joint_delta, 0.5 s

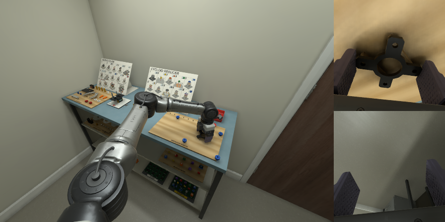R joints -9 112 27 114 -63 96 -147, 377 -427 292, 0 0 -100, 0 -100 0, 94. L joints 85 82 -95 87 90 -80 15, 443 605 32, 0 0 -100, 17 -99 0, 85. Torso joints 294. Base. Head 84 35. Camera 169 88 580, 9 82 -57, 99 -10 0

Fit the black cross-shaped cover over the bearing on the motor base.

R501499500501500501501500 L532542537523500431536492 B500500500
